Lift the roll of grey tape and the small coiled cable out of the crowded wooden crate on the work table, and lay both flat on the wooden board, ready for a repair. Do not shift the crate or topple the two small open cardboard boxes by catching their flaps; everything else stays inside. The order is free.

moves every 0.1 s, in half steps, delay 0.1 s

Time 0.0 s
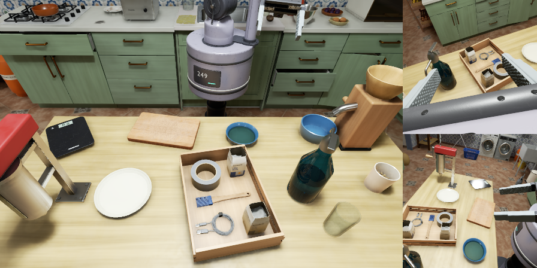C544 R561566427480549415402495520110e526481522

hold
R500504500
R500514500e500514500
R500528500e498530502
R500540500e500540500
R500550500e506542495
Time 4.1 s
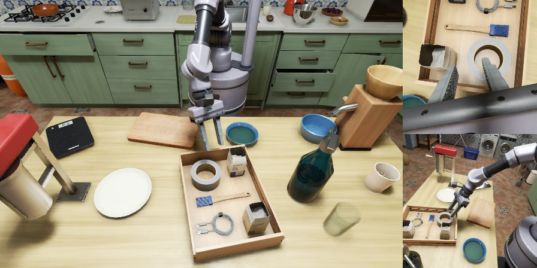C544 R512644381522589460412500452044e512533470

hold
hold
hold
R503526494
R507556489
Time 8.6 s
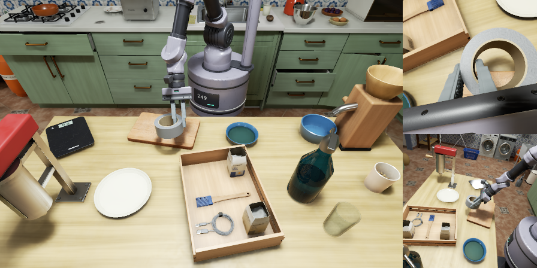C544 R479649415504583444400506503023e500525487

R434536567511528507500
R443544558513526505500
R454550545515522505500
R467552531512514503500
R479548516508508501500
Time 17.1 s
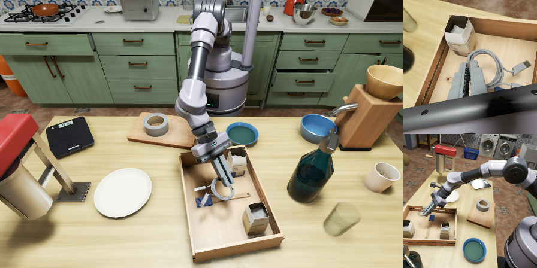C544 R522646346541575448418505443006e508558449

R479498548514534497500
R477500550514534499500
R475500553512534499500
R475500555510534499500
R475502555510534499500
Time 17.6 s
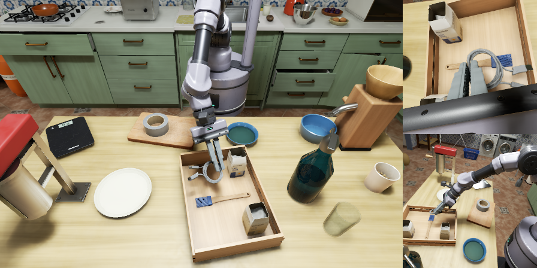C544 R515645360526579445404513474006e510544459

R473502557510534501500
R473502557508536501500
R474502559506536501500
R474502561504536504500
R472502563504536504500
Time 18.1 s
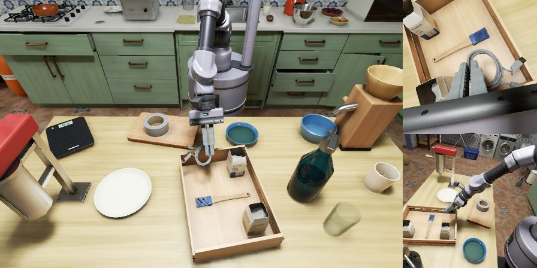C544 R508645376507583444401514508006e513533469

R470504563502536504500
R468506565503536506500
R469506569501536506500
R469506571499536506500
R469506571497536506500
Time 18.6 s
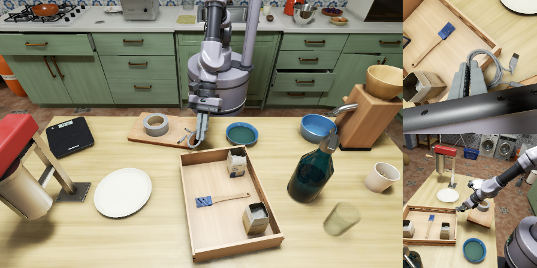C544 R500645394485583446409510541006e517526478

R467506570495536509500
R465510570497536508500
R465522570499536510500
R462536566499536512500
R465552552499534512500
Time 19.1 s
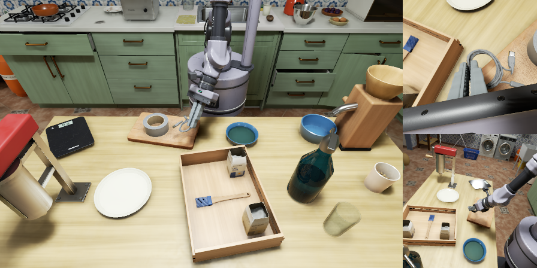C544 R490648413462579452428506569006e520523483

R467564537501532514500
R474568521501524514500
R483566508499518512500
R488558499497510506500
R494546497
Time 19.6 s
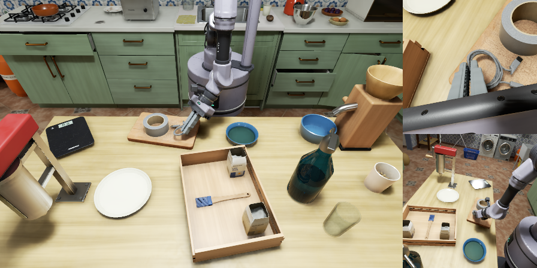C544 R483665421443573463445500584006e522535465

R496532496500500500500
R498522498
R500512498
hold
hold
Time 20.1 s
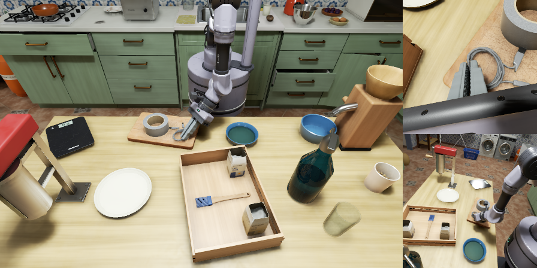C544 R482671420443573463446500584006e522543458

R506500499
R512500501500500500518
hold
hold
hold
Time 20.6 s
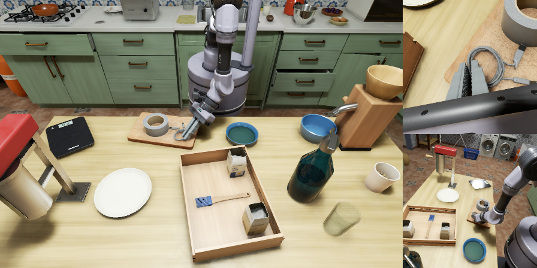C544 R484671420442573463446500584018e523543458

R502496500
R508480503
R517460510500500500513
R526442518
R532430523500500500540
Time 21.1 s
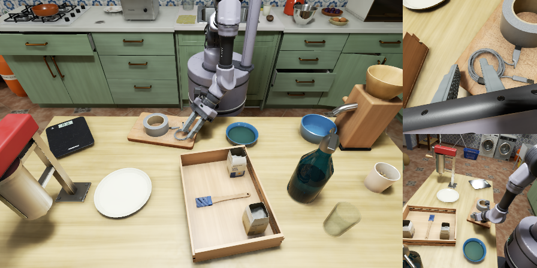C544 R487665422443573463446500584037e525539462

R539426526502500500540
R543428528502500500523
R539442526
R530456521
R517476510
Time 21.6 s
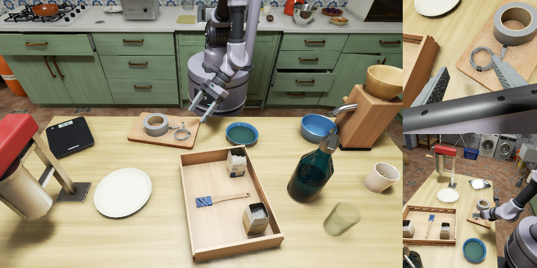C544 R497646429443573462445500583077e531524482

hold
hold
hold
hold
hold
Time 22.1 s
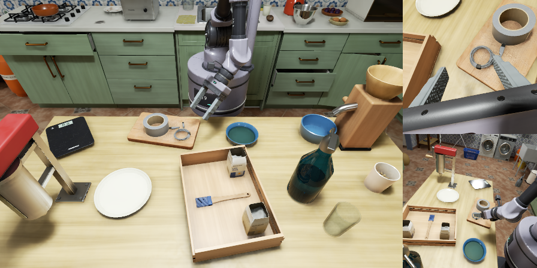C544 R499645429443573463445500584080e531522486

hold
hold
hold
hold
hold
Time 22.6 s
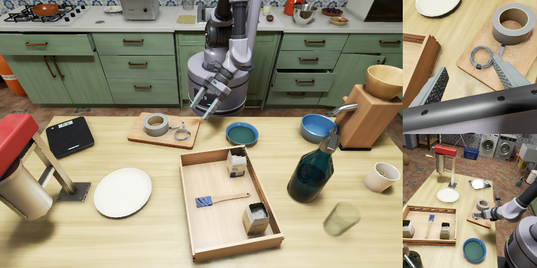C544 R499645429443573463445500584080e531522486

hold
hold
hold
hold
hold
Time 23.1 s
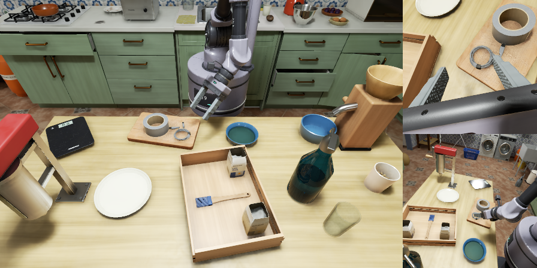C544 R499645429443573463445500584080e531522486

hold
hold
hold
hold
hold
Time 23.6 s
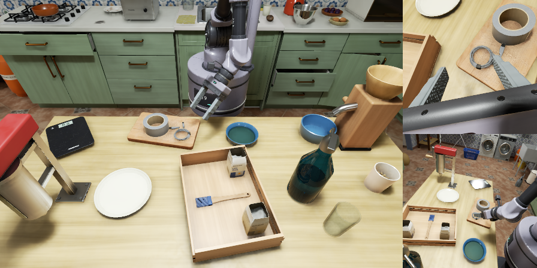C544 R499645429443573463445500584080e531522486

done
